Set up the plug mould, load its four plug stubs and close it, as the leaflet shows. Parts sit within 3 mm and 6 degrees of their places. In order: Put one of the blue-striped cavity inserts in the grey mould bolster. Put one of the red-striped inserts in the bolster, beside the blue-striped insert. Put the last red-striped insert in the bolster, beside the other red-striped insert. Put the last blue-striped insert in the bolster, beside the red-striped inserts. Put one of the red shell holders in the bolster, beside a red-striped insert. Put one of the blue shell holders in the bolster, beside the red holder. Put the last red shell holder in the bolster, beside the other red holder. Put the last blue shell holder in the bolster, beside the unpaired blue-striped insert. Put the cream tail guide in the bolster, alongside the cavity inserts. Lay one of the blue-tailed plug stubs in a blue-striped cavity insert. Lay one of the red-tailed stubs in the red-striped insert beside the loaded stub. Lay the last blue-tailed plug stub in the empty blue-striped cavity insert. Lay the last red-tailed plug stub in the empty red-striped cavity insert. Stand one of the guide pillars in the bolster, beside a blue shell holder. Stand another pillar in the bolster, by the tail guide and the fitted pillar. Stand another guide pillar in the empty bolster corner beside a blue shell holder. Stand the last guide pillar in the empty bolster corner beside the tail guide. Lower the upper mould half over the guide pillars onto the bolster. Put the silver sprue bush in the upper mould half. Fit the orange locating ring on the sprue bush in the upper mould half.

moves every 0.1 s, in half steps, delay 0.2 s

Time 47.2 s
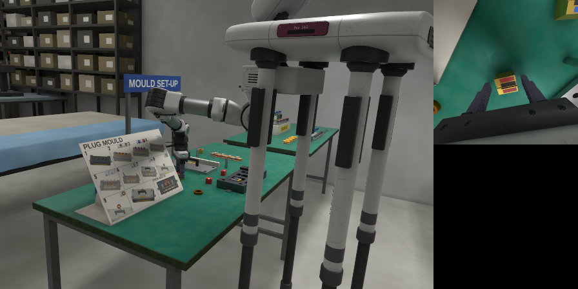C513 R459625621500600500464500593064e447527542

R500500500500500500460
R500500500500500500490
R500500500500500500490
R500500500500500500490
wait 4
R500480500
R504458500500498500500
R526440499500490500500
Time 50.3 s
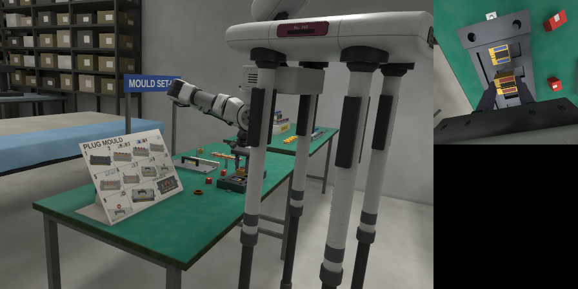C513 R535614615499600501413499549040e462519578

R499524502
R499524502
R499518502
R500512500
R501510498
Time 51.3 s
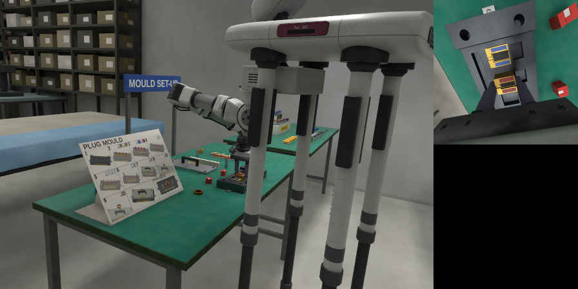C513 R535620615499600501412499548040e462523580

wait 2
R500512500
R500518500
R500522500
R500522500
R500524500
R500524500
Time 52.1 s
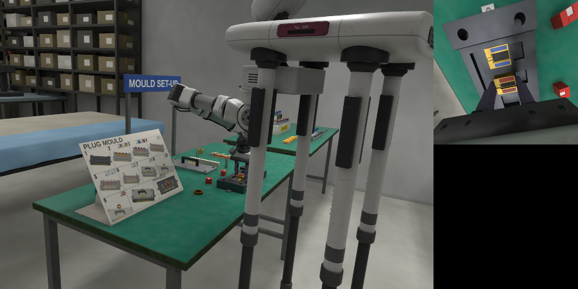C513 R535622615499600501412499548040e462524581

hold
R500522500
R500512500498500499500
R500504500498500499510
R500502500498500499508
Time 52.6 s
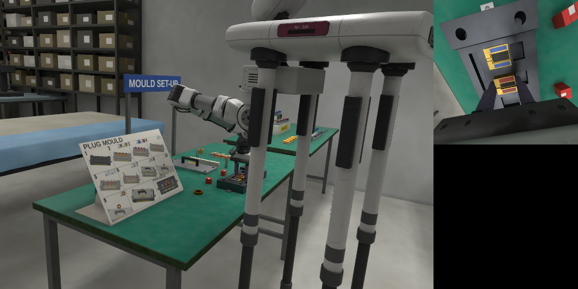C513 R535623615499600501412499548040e462525581

hold
hold
hold
hold
hold
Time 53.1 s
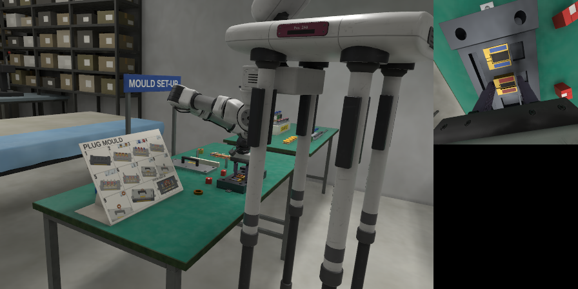C513 R535623615499600501412499548048e462525581

hold
R500478500
R495458504501498498512
R473446521504494498500
R446450540505492499500
R424464557505490499500
R414478565507490497500
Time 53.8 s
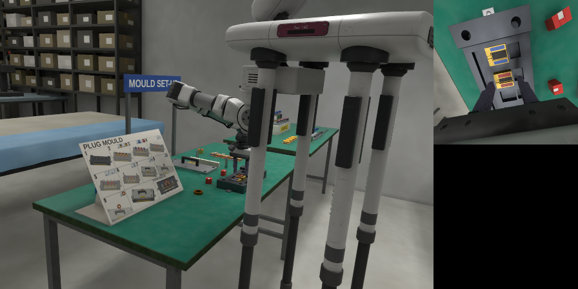C513 R533616617501600502411500546048e461521577

R409490569507488497500
R408498571507488497500
R406502570507488497500
R406502570507490497500
R405500571507490497500
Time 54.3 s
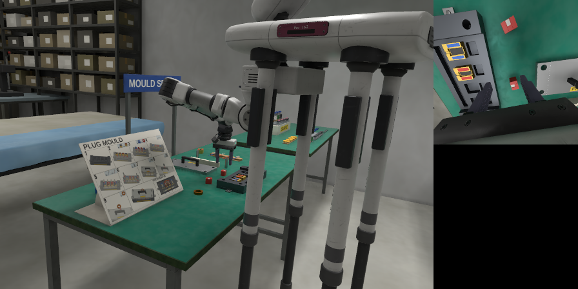C513 R511610633502600507407500537060e455518566

R409502569508488498500
R417502564507488500500
R426500556504492500500
R446500542504494500500
R462500528
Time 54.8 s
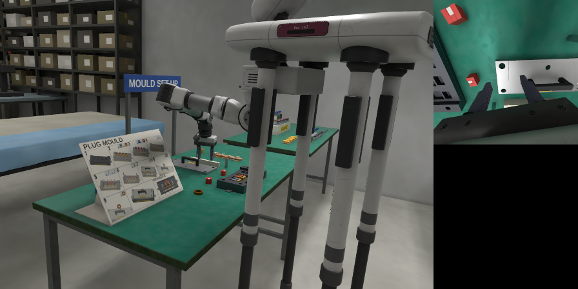C513 R487610650504599513404500528060e453524564

R482500515503498499500
R494500506
hold
hold
hold
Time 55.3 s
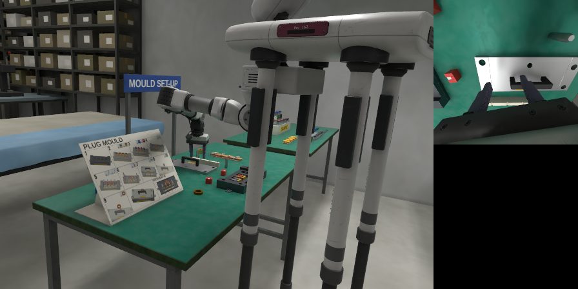C513 R479610657504599515403500525060e454526565

B500498500
B501493500
R500500500 B503488500
B504483500
B505478500
B506473500
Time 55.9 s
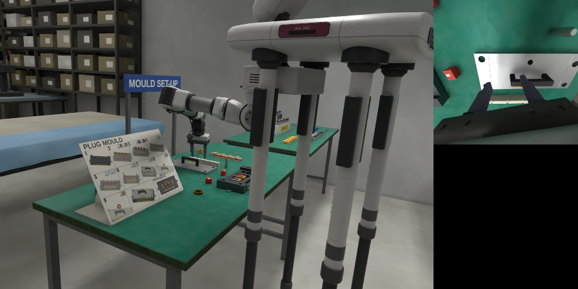C513 R480610660504599516403500525060e455526567

B507469500
B508466500
B508463501
B509460501
B509458500
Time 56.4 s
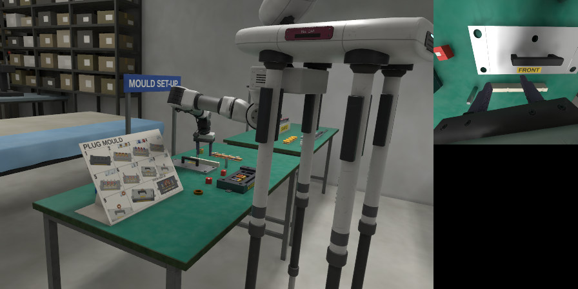C513 R488610674504599516403500525060e462526580

B510456500
B510455500
B510454501
B510455500
B510456500
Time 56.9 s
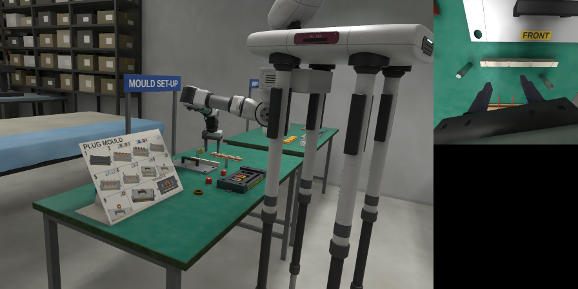C513 R499610694504599516403500525060e473526600

B510457500
B509459501
B509462501
B508465500
B507468500
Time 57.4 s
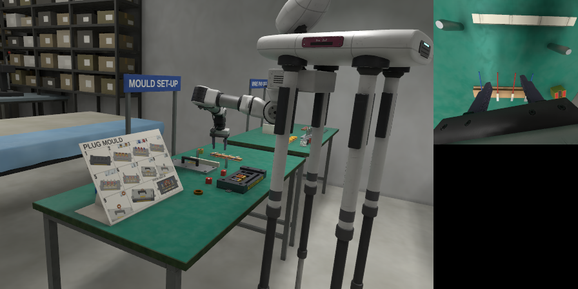C513 R510610714504599515403500525060e484526620

B506472500
B505476500
B504481500
B503486500
B503491500
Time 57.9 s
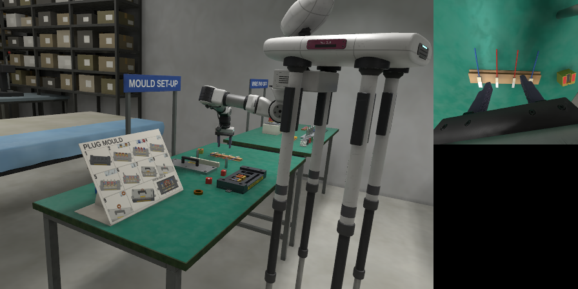C513 R517610727504599515403500525060e492526634

hold
hold
hold
hold
hold
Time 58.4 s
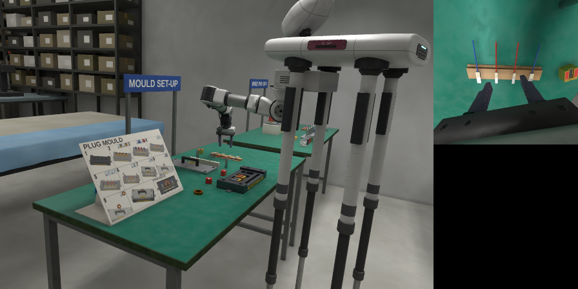C513 R518610730504599516403500525060e493526638

R484500511500498500500
R466500526503496499500
R445502541505494499500
R431502552505492499500
R419502561505490499500
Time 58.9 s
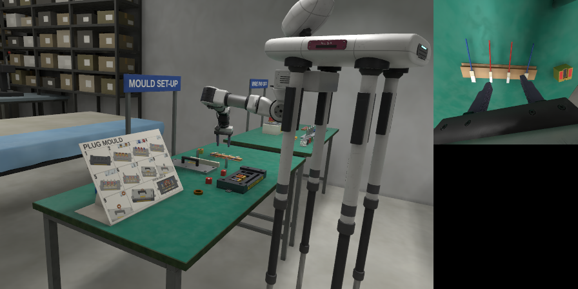C513 R514610733504599517403500523060e494527639

R412502564505488499500
R408506566507488500500
R411510565507488500500
R420518559507490500500
R435524549506492501500
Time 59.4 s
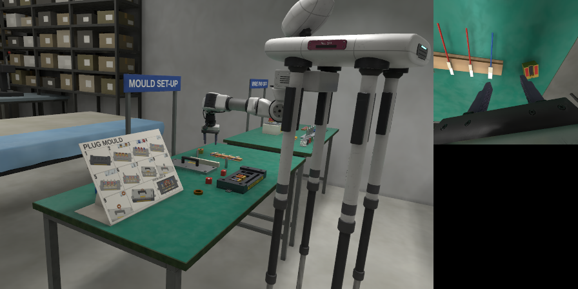C513 R492611749504597522401501514060e498534647

R460530532
R482532515503496502500
R495520504
R498508499
hold
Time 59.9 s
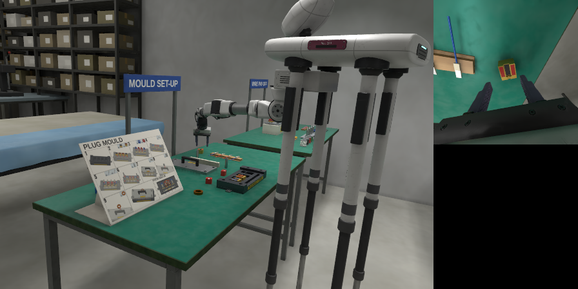C513 R480618757503597526400501508060e506543658

hold
R492512493500504500500
R485524486500508500500
R487532487
R494528494
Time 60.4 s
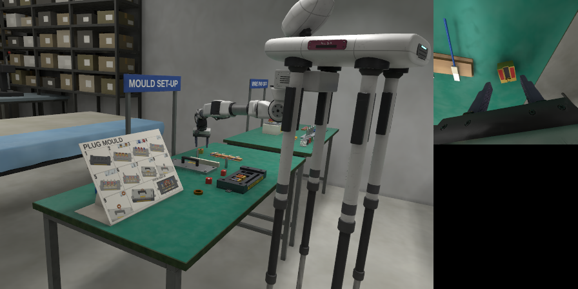C513 R479620756503597526400500510060e505544658

R501518498
R500506500
hold
R500500500500500500460
R500500500500500500460
R500500500500500500460
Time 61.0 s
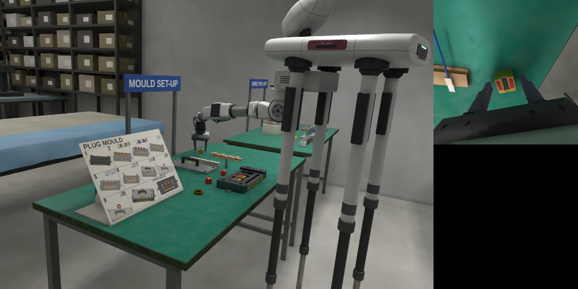C513 R478624755503597526401500512060e506547657

R500500500500500500460
R500500500500500500460
hold
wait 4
R499480502
R500458500500504500500
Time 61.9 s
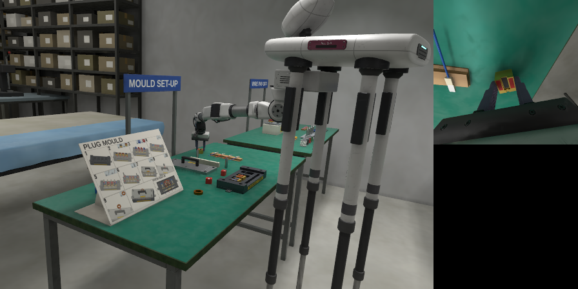C513 R478624755503597526401500512036e506547657

R502432497500516500500
R508422486500528500500
R519420472500534500500
R529428457500538500500
R538444441500540500500
